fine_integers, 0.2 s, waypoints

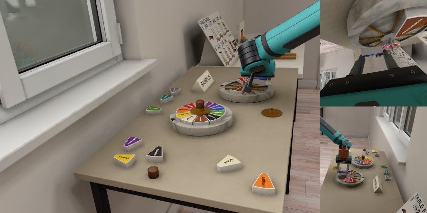R 484 -440 69, -15 -81 -57, 98 -18 0, 53. Camera 551 712 447, 26 -89 -38, -97 -24 -10
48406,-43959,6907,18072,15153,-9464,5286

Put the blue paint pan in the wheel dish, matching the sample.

48452,-43712,6396,18092,15044,-9577,4297
